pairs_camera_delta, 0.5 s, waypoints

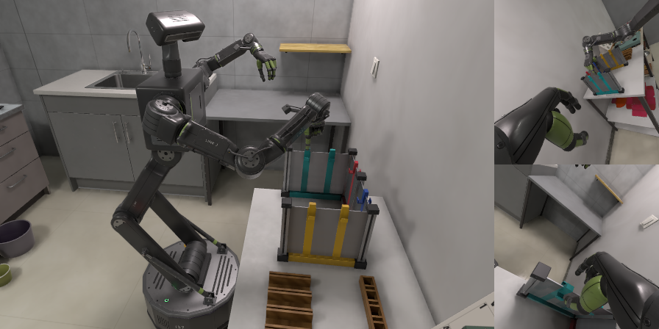R 235 -84 1219, 1 84 53, 18 -53 83, 31, tips 15 16 125, 15 78 125, 7 45 66, -10 40 59, -22 39 54. L 98 -421 1536, 19 96 22, -52 -9 85, 44, tips 15 -17 124, 23 -76 125, 6 -76 125, -10 -40 66, -21 -39 60. Base. Camera 793, 0 -87 -50

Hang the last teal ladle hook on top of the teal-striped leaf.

R: position x=-58 y=-70 z=-32 grip=+7 thumb thumb_x=+0 thumb_y=-5 thumb_z=+0 index index_x=+1 index_y=+6 index_z=-1 middle middle_x=-1 middle_y=-2 middle_z=+7 ring ring_x=+0 ring_y=+0 ring_z=+4 little little_x=+0 little_y=+1 little_z=+4 | L: position x=+0 y=+0 z=+0 grip=+1 thumb thumb_x=+0 thumb_y=+0 thumb_z=+0 index index_x=+0 index_y=+0 index_z=+0 middle middle_x=+0 middle_y=+0 middle_z=+0 ring ring_x=+0 ring_y=+0 ring_z=+0 little little_x=+0 little_y=+0 little_z=+0 | base forward=+0 left=+0 turn_left=+0.0
